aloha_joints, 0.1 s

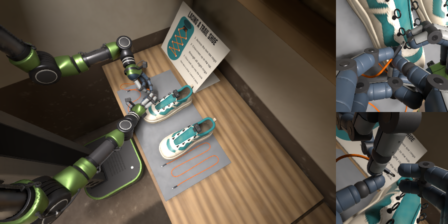R joints -32 -14 81 93 -13 -59, 488 28 122, 92 35 17, 8 -60 80, 15, tips 0 -17 130, 12 15 130, -12 15 131. L joints 5 -1 86 72 -104 41, 471 57 120, 28 -67 -69, -63 -67 39, 0, tips 0 8 146, 12 -6 145, -12 21 97. Torso joints 743. Base. Camera 356 -367 800, 19 36 -91, 88 -47 0
[0.089, -0.011, 1.507, 1.260, -1.824, 0.722, 0.00, 0.000, 0.008, 0.146, 0.012, -0.006, 0.145, -0.012, 0.021, 0.097, -0.552, -0.247, 1.406, 1.618, -0.219, -1.036, 0.12, 0.000, -0.017, 0.130, 0.012, 0.015, 0.130, -0.012, 0.015, 0.131, 0.743, 0.000, 0.000, 0.000]

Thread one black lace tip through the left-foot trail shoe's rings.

[0.089, -0.011, 1.507, 1.260, -1.824, 0.722, 0.00, 0.000, 0.005, 0.145, 0.012, -0.001, 0.142, -0.012, 0.021, 0.097, -0.547, -0.264, 1.417, 1.639, -0.223, -1.059, 0.12, 0.000, -0.017, 0.130, 0.012, 0.015, 0.130, -0.012, 0.015, 0.131, 0.743, 0.000, 0.000, 0.000]
